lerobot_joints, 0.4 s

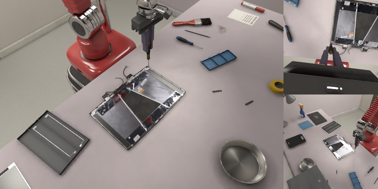R joints -13 -10 129 0 63 -165, 341 73 134, -4 0 -100, -5 -100 1, 17. Camera 797 -412 720, -43 39 -82, 74 67 -6
{"j1.pos": -12.6, "j2.pos": -9.9, "j3.pos": 129.1, "j4.pos": 0.3, "j5.pos": 63.2, "j6.pos": -164.8, "grip.pos": 13}

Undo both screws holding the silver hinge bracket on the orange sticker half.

{"j1.pos": -12.3, "j2.pos": -9.8, "j3.pos": 129.0, "j4.pos": 0.3, "j5.pos": 63.2, "j6.pos": -165.1, "grip.pos": 6}
